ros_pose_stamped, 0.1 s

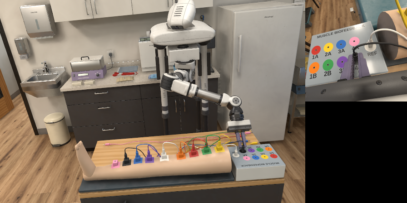R 850 200 967, 73 0 -68, 0 -100 0, 11. Base. Camera 1872 -174 1712, -91 -4 -42, 0 100 -9
pose: {position: {x: 0.8502, y: 0.1997, z: 0.9669}, orientation: {x: -0.918, y: 0.000, z: -0.398, w: 0.000}}
gripper: {position: 0.0107}
base: {forward: 0.0000, left: 0.0000, turn_left: 0.000}

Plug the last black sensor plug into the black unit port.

pose: {position: {x: 0.8531, y: 0.1995, z: 0.9481}, orientation: {x: -0.922, y: 0.000, z: -0.386, w: 0.000}}
gripper: {position: 0.0000}
